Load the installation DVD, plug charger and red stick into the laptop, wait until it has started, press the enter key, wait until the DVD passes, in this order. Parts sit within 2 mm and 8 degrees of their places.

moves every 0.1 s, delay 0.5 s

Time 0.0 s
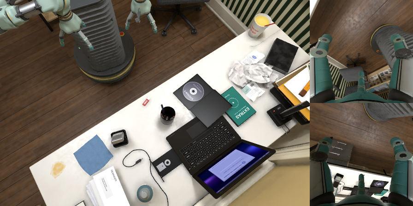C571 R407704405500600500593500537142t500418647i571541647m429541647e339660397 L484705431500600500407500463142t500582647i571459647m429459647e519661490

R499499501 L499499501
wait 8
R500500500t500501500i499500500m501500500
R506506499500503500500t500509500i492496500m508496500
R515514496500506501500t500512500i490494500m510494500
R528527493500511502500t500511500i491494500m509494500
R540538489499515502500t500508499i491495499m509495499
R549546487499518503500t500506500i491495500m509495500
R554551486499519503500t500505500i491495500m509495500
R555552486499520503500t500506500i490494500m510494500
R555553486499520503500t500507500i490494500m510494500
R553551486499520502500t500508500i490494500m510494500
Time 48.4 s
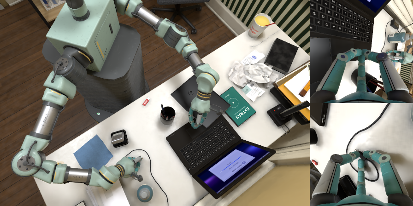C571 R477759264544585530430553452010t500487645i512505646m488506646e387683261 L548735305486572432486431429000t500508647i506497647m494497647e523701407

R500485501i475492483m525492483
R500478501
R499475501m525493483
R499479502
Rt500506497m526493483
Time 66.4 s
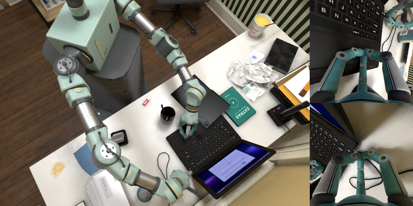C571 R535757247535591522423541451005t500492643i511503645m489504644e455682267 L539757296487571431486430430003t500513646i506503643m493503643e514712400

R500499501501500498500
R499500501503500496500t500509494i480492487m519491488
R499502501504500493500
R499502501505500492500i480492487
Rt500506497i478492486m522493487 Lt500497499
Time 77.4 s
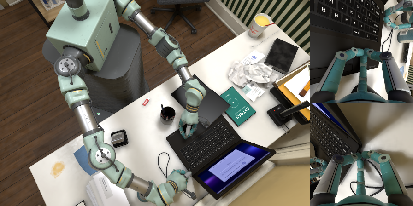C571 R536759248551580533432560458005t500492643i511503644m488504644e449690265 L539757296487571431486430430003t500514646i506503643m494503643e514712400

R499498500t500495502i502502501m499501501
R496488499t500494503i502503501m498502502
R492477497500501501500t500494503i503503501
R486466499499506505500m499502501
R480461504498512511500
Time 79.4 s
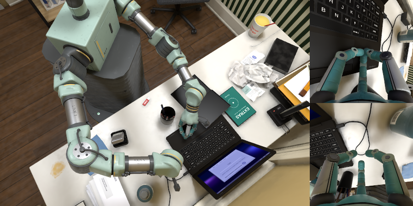C571 R513733258502600500402502518025t500479646i518510646m482510646e443660264 L539757296487571431486430430003t500514646i507503643m494503643e514712400

Rt500488504i510506504m490506504
Rt500469506i529517506m471517506
Rt500450502i541524502m460523502 Lm502492501
Rt500451496i543525496m457525496
Rt500469494
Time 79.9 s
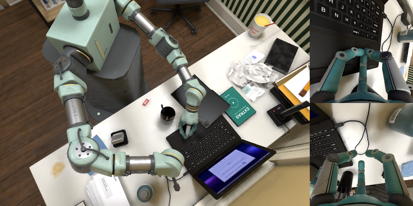C571 R513733258500600500402500519025t500479646i518510646m482510646e444660264 L539757296487571431486430430003t500514646i507503643m494503643e514712400

Rt500486495
hold
hold
Rt500499500
hold
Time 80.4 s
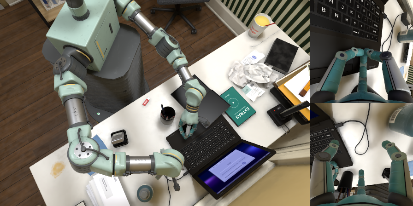C571 R513733258500600500402500519127t500426649i561535650m439535650e444660264 L539757296487571431486430430003t500514646i506503643m493503643e514712400

hold
hold
R498498502500501500500t500502500i499500500m501500500
R493495509500505501500t500510500i492496500m508495500
R486491518500511502500t500513500i490494500m510494500
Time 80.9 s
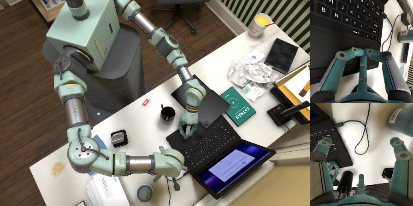C571 R513733258500600500402500519142t500418646i570540647m430541647e444660264 L539757296487571431486430430003t500514646i506503643m493503643e514712400

R479488528501516503500t500512500i490494500m509494500
R474485534501519504500t500508500i491495499m509495499
R472484537501521504500t500506500i490495500m509495500
R471483538501521505500t500505500i490494500m510495500
R471484538501522505500t500505500i490494500m510494500
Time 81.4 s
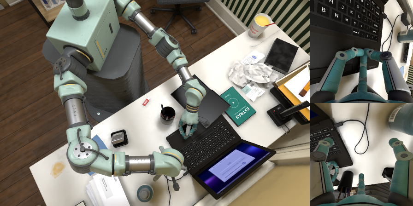C571 R512732259500600500402500521136t500424647i566538647m435538647e443660264 L539757296487571431486430430003t500514646i506503643m493503643e514712400

R470483538502522505500t500507500i490494500m510494500
R470484538502522505500t500508500i490494500m510494500
R470484538502522504500t500509500i490494497m510494498
R471485539501522505500t500508500i490494493m510494494
R472487540501522505500t500508500i490494489m510494490
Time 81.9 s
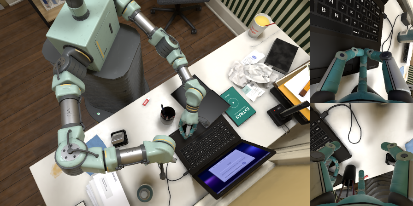C571 R502727271496600501410495544105t500437647i550529647m449530647e437657262 L539757296487571431486430430003t500514646i506503643m493503643e514712400

R474490542501523505500t500509500i489494489m511494488
R476494543501524505500t500512493i490494492m510494491
R478498545499528505500t500512490i492495496m509495495
R480502546497531505500t500512487i498499499m502499499e511498503
R483506547495533505500t500511492i497499500m503498500
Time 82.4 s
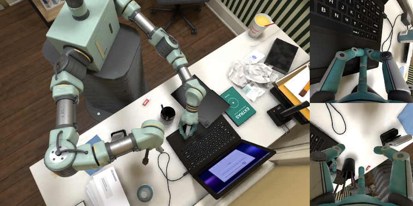C571 R492722284492600505425491565075t500448647i536521644m463521645e430656261 L539757296487571431486430430003t500514646i506503643m493503643e514712400

R486510548494534506500t500509496
R489513548494534506500t500507499i498499500
R491516547494534506500t500497502i495497497m505497497
R493519546494535505500t500493502i500499500m501500500
R495522545493535505500t500502499 Lt500496499
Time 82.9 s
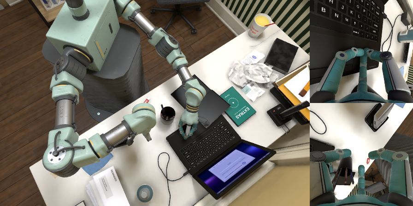C571 R482720301487599507454488588042t500467635i523513633m477514633e429656261 L539757296487571431486430430003t500514646i506503643m493503643e514712400

R499525543493535504500i502501501m498501501
R502528540494534502500
R505529536495531497500 Lt500496498
R507531532495528493500
R510532527495525490500
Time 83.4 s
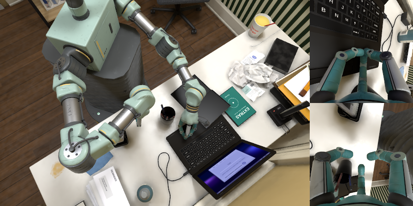C571 R478726318483598505496494600036t500469635i520511632m480512632e440656264 L539757296487571431486430430003t500514646i506503643m493503643e514712399

R512533524495523489500
R513532520496520489500e524543510
R513529516496517490500e517562506 Le496502496
R509520511497512492500e509559503
R506511506499508495500
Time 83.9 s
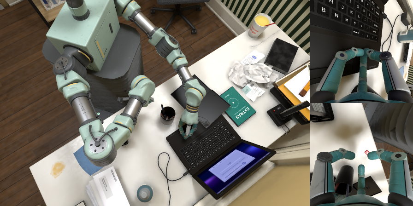C571 R479737332486599504536502593034t500475633i521512632m478512632e455663269 L539757296487571431486430430002t500513646i506503643m493503643e514712399

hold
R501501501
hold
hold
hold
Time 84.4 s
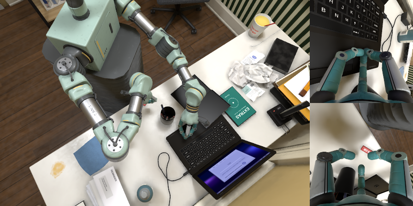C571 R484747338498600500555501583034t500475633i521512632m478512632e464679272 L539757296487571431486430430002t500513646i506503643m493503643e514712399

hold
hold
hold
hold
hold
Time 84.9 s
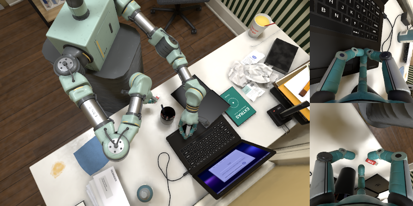C571 R485748339500600500558500581034t500475633i521512632m478512632e464684272 L539757296487571431486430430002t500513646i506503643m493503643e514712399

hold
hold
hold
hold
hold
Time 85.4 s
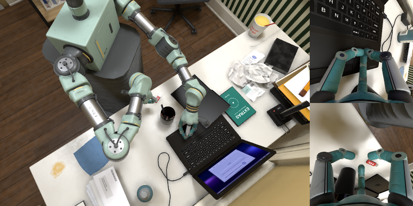C571 R485748339500600500558500581034t500475633i521512632m478512632e464684272 L539757296487571431486430430002t500513646i506503643m493503643e514712399

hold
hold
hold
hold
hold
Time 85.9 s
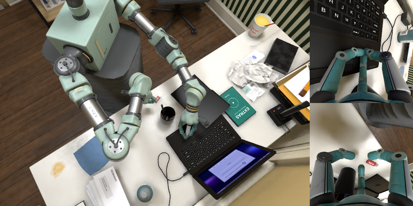C571 R485748339500600500558500581034t500475633i521512632m478512632e464684272 L539757296487571431486430430002t500513646i506503643m493503643e514712399

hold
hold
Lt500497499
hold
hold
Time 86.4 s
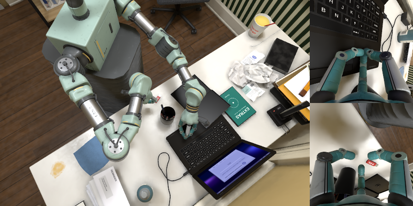C571 R485748339500600500558500581034t500475633i521512632m478512632e464684272 L539757296487571431486430430002t500513646i506503643m493503643e514712399

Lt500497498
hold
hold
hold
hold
